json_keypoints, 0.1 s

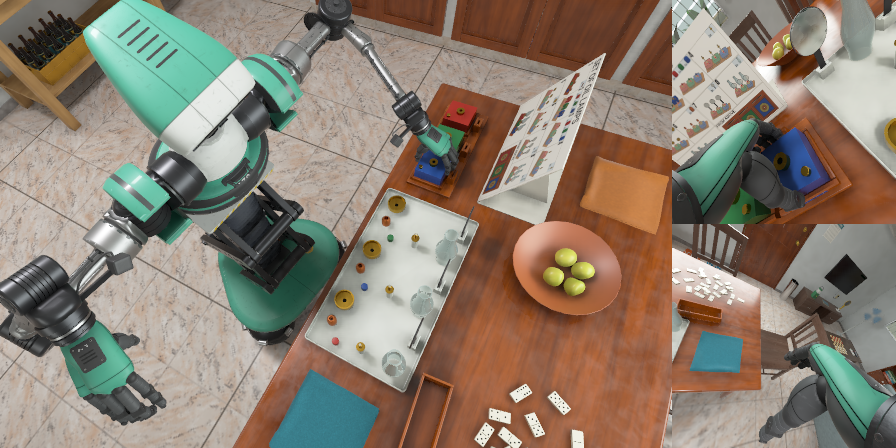R 397 -418 435, 0 0 -100, 94 -34 0, 96, tips 15 -12 123, 21 106 124, 4 106 125, -13 107 122, -28 104 102. L 447 440 56, -1 2 -100, -99 -15 0, 82, tips 14 1 124, 21 -96 126, 4 -96 125, -12 -96 122, -27 -92 108. Base. Camera 755 -260 1092, -36 31 -88, 78 62 -10
{"right": {"points": [397.7, -417.2, 554.8, 342.9, -397.9, 434.9, 452.0, -437.4, 434.8], "thumb": [15.0, -12.1, 123.1], "index": [21.1, 105.7, 124.2], "middle": [4.0, 106.3, 125.3], "ring": [-12.5, 106.7, 121.6], "little": [-28.1, 104.4, 102.2]}, "left": {"points": [447.6, 438.0, 176.3, 396.1, 432.5, 56.5, 497.3, 448.0, 56.0], "thumb": [14.2, 1.3, 124.3], "index": [20.9, -95.9, 125.5], "middle": [4.0, -96.2, 125.4], "ring": [-12.4, -96.1, 121.8], "little": [-27.4, -91.9, 108.3]}, "base": [0.0, 0.0, 0.000]}

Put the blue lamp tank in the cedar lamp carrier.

{"right": {"points": [397.5, -417.3, 554.9, 342.7, -398.0, 435.0, 451.8, -437.5, 434.9], "thumb": [14.9, -12.0, 123.1], "index": [21.1, 105.6, 124.3], "ring": [-12.6, 106.7, 121.6]}, "left": {"points": [447.2, 437.9, 191.4, 394.5, 432.3, 71.6, 498.3, 448.1, 71.2], "thumb": [14.2, 2.3, 124.3], "index": [20.9, -98.4, 125.5], "middle": [4.0, -98.7, 125.4], "ring": [-12.4, -99.1, 121.8], "little": [-27.3, -93.8, 107.5]}}
